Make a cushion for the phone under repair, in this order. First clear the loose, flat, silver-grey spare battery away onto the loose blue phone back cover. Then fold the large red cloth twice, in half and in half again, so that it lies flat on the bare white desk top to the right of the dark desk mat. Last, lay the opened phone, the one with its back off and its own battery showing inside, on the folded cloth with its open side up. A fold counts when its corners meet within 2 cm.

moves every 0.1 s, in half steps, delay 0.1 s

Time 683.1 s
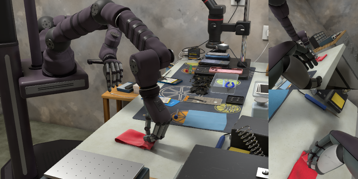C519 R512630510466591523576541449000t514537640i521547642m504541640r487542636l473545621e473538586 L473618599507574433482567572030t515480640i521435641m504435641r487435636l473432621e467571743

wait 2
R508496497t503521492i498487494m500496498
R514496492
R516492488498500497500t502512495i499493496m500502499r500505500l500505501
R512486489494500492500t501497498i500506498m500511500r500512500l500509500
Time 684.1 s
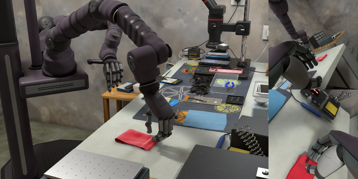C519 R515625508479597515581526447023t515523640i521562641m504558641r487559636l473564621e469529588 L473618599507574433482567572030t515480640i521435641m504435641r487435636l473432621e467571743

R440486529484496467500t500499500i501500500
R432494533485498469500i500499500
R438502531488498474500
R450510527491498482500
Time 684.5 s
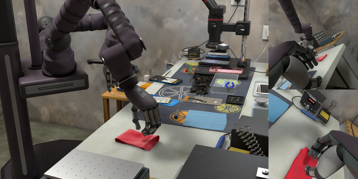C519 R506624512496600505585507447025t515521640i521562641m504561640r487562636l472565621e457517589 L473618599507574433482567572030t515480640i521435641m504435641r487435636l473432621e467571743

R467518516495498489500
R478524511498498494500
R486528505
R491528504
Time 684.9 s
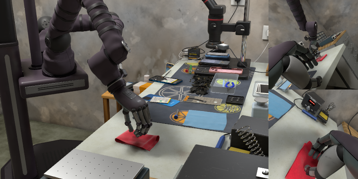C519 R501629515503600502585499448025t515521640i521562640m504561640r487562636l472565621e449513587 L473618599507574433482567572030t515480640i521435641m504435641r487435636l473432621e467571743

R495518504
hold
hold
R498498501
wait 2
R498500501
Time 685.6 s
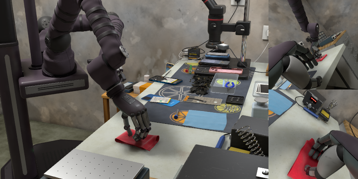C519 R500631515503600502586499448025t515521640i521562640m504561640r487562636l472565621e449514585 L473618599507574433482567572030t515480640i521435641m504435641r487435636l473432621e467571743

R497502502
R495504504
R491502504
R489500505
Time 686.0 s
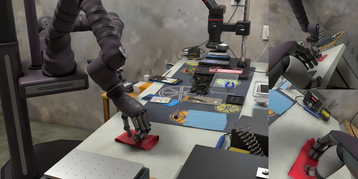C519 R500632516503600502586499448025t515521640i521562640m504561640r487562636l472565621e449515585 L473618599507574433482567572030t515480640i521435641m504435641r487435636l473432621e467571743

R488496507
R488496507
R489496505
hold
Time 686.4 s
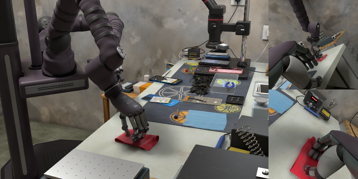C519 R498632517503600502586499448025t515521640i521562640m504561640r487562636l472565621e447514585 L473618599507574433482567572030t515480640i521435641m504435641r487435636l473432621e467571743

hold
R497498502
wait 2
R498480501
R499464498
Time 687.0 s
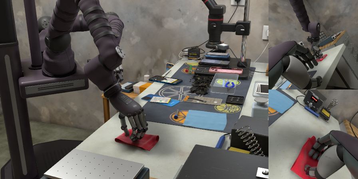C519 R498631517503600502586499448025t515521640i521562640m504561640r487562636l472565621e447513586 L473618599507574433482567572030t515480640i521435641m504435641r487435636l473432621e467571743

R501454482500494503500
R504458462501486504500
R509470434503476510500
R510484416502470513500
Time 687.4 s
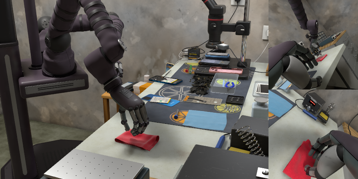C519 R499624511500600503589502455025t515521640i521562640m504561640r487562636l472565621e449514585 L473618599507574433482567572030t515480640i521435641m504435641r487435636l473432621e467571743

R510494406502466516500
R511496407502468516500
R509496424502472513500
R506498444500480510500
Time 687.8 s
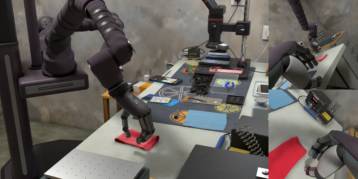C519 R500624496490599504595511472025t515521640i521562640m504561640r487562636l472565621e454526578 L473618599507574433482567572030t515480640i521435641m504435641r487435636l473432621e467571743

R501498467499488506500
hold
hold
hold
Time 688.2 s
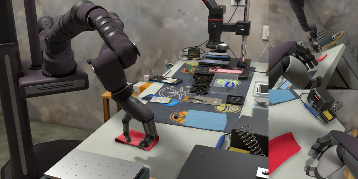C519 R501624490486599503597515479025t515521640i521562640m504561640r487562636l472565621e456537572 L473618599507574433482567572030t515480640i521435641m504435641r487435636l473432621e467571743

R498496514499506496500
R499498528498512494500
R498498548497520490500
R499500563498526487500
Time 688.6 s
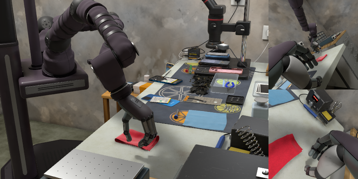C519 R501624493488599503596512475025t515521640i521562640m504561640r487562636l472565621e455534574 L473618599507574433482567572030t515480640i521435641m504435641r487435636l473432621e467571743

R497502574497530485500
R498504578497532485500
R498506571498528487500
R497510560499522488500
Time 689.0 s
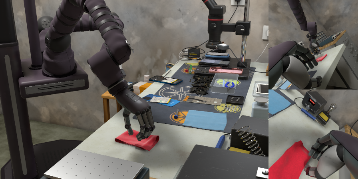C519 R502625508499600502589502455025t515521640i521562640m504562640r487562636l472565621e451517584 L473618599507574433482567572030t515480640i521435641m504435641r487435636l473432621e467571743

R496518542500516493500
R497524530
R497528517502504499500
R497528510
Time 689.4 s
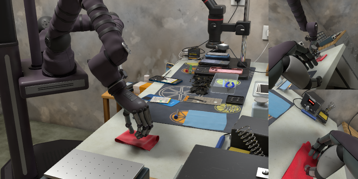C519 R502628513503600502586499449025t515521640i521562640m504561640r487562636l472565621e449514586 L473618599507574433482567572030t515480640i521435641m504435641r487435636l473432621e467571743

R496520505
hold
hold
hold
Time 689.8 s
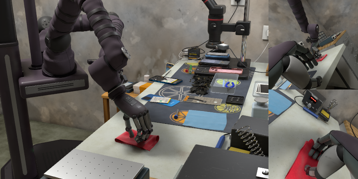C519 R502632514503600503586499448025t515521640i521562640m504562640r487562636l472565621e449516584 L473618599507574433482567572030t515480640i521435641m504435641r487435636l473432621e467571743

R498498501
R498500501
hold
R498502501
R495502504
R492502506
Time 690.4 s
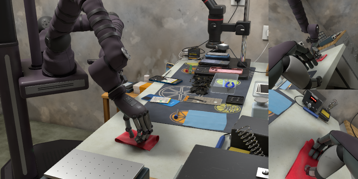C519 R502632514503600503586499448025t515521640i521562640m504561640r487562636l472565621e449516584 L473618599507574433482567572030t515480640i521435641m504435641r487435636l473432621e467571743

R489502508
R487502509
R486502508
R486502508m500501500
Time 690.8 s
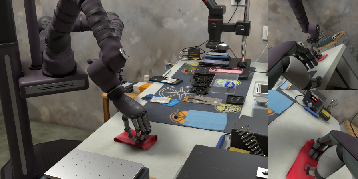C519 R500633515503600502586499448024t515523640i521562640m504562640r487562636l472565621e448515584 L473618599507574433482567572030t515480640i521435641m504435641r487435636l473432621e467571743

R488502507
hold
Ri500501500
R497500502
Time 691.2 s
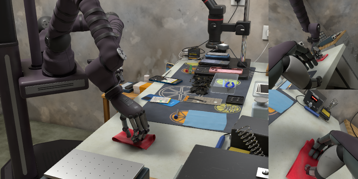C519 R499633516503600503586499448025t515523639i521562640m504562640r487562636l472565621e447515584 L473618599507574433482567572030t515480640i521435641m504435641r487435636l473432621e467571743

hold
Rt500498500
R495500504
R494500505m500499500
R489498505i500499500
R489498505
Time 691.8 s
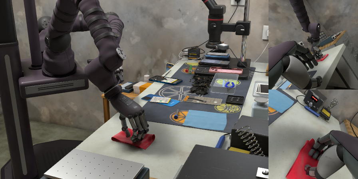C519 R498633517503600503586499448025t515522639i521562640m504562640r487562636l472565621e447514585 L473618599507574433482567572030t515480640i521435641m504435641r487435636l473432621e467571743

R488498507
R489498508
R490498507t500499501
hold
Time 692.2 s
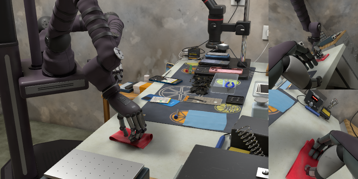C519 R496633518503600503586499448025t515521640i521562640m504562640r487562636l472565621e446513585 L473618599507574433482567572030t515480640i521435641m504435641r487435636l473432621e467571743

hold
hold
R498480501t500496500i500503500m500503500r500503500l500503500
R498462501499502498500
R498452501499510498500
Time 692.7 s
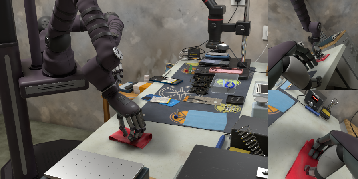C519 R496632518503600503586499448026t515521640i521562640m504562640r487563636l472566621e446513585 L473618599507574433482567572030t515480640i521435641m504435641r487435636l473432621e467571743

R501456502500520500500t500500499
R504470502501532502500
R505484504500540503500t500501500
R506494505500544503500
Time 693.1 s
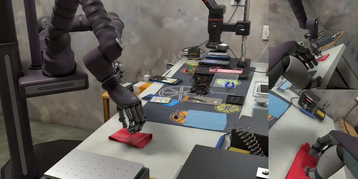C519 R497625518503600502577499437031t515519639i521564640m504565640r487565636l472568621e447508592 L473618599507574433482567572030t515480640i521435641m504435641r487435636l473432621e467571743

R508496504498544501500
R508498504498544501500
R505498504498544501500
R507496502498544501500
